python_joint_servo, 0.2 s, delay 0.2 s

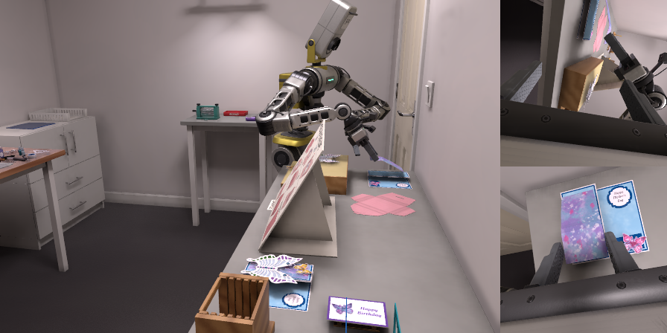R joints -18 63 18 121 -116 65 4, 419 -371 88, 57 17 -80, 29 -96 0, 58. L joints 55 15 -99 119 -8 -45 -27, 305 -179 91, 39 -86 -34, 9 -33 94, 110. Torso joints 404. Base. Camera 757 -1913 488, -48 83 -28, 87 49 -2
right.servo_j([-0.311, 1.092, 0.309, 2.120, -2.027, 1.131, 0.068])
right.gripper.move(0.058)
left.servo_j([0.962, 0.261, -1.728, 2.073, -0.132, -0.788, -0.464])
left.gripper.move(0.110)
torso.move(0.404)
base.move(0.000, 0.000, 0.000)

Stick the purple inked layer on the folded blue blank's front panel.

right.servo_j([-0.316, 1.059, 0.251, 2.088, -2.075, 1.078, 0.045])
right.gripper.move(0.055)
